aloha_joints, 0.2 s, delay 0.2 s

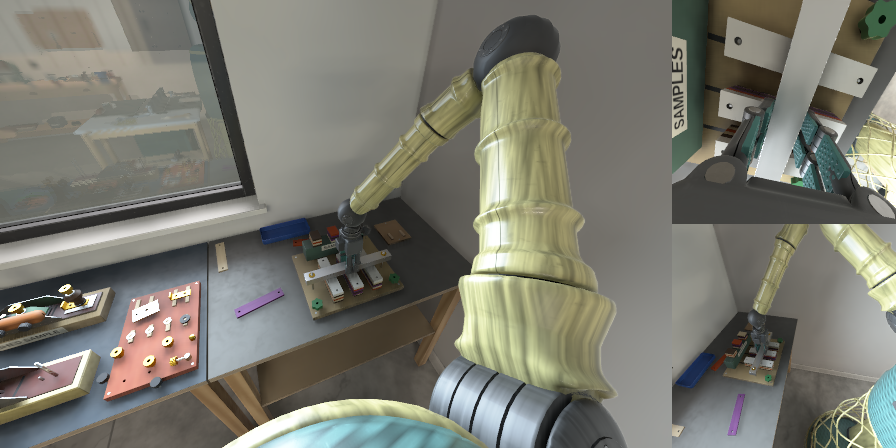R joints 136 41 3 117 -70 -33 -39, 599 -421 75, 0 0 -100, -98 21 0, 36. Torso joints 776. Base. Camera 122 -48 757, 65 -43 -63, -55 -83 0
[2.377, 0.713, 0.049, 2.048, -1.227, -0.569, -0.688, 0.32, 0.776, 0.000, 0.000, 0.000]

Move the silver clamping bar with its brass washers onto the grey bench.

[2.435, 0.729, 0.048, 2.064, -1.203, -0.615, -0.711, 0.22, 0.776, 0.000, 0.000, 0.000]
